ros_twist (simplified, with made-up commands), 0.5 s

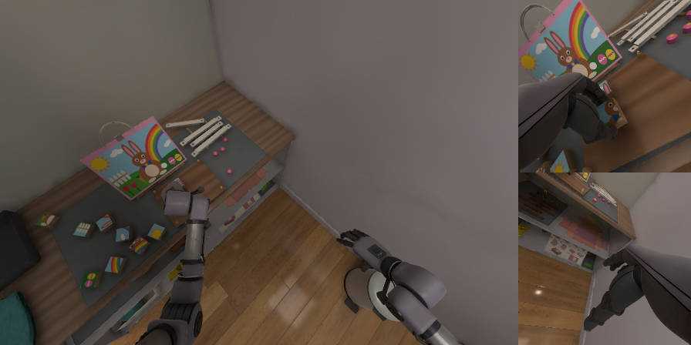R 260 -329 95, 0 0 -100, 86 52 0, 96, tips 15 -12 123, 26 105 124, 5 106 125, -16 106 122, -40 102 103. L 472 318 65, 0 0 -100, -73 -69 0, 46, tips 15 -16 124, 23 -77 125, 5 -77 125, -12 -43 56, -28 -40 51. Base. Head 1 64. Camera 221 1 832, 43 1 -90, 2 -100 0

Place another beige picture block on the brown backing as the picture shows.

right_twist: {linear: {x: 0.000, y: 0.000, z: 0.000}, angular: {x: 0.00, y: 0.00, z: 0.00}}
right_gripper: {position: 0.096}
right_thumb: {thumb_x: 0.000, thumb_y: 0.000, thumb_z: 0.000}
right_index: {index_x: 0.000, index_y: 0.000, index_z: 0.000}
right_middle: {middle_x: 0.000, middle_y: 0.000, middle_z: 0.000}
right_ring: {ring_x: 0.000, ring_y: 0.000, ring_z: 0.000}
right_little: {little_x: 0.000, little_y: 0.000, little_z: 0.000}
left_twist: {linear: {x: 0.001, y: 0.000, z: -0.041}, angular: {x: 0.00, y: 0.00, z: -0.02}}
left_gripper: {position: 0.031}
left_thumb: {thumb_x: 0.000, thumb_y: 0.000, thumb_z: 0.000}
left_index: {index_x: 0.000, index_y: 0.000, index_z: 0.000}
left_middle: {middle_x: 0.000, middle_y: 0.000, middle_z: 0.000}
left_ring: {ring_x: 0.000, ring_y: 0.000, ring_z: 0.000}
left_little: {little_x: 0.000, little_y: 0.000, little_z: 0.000}
cmd_vel: {linear: {x: 0.000, y: 0.000}, angular: {z: 0.000}}
head: {pan: 0.00, tilt: 0.00}
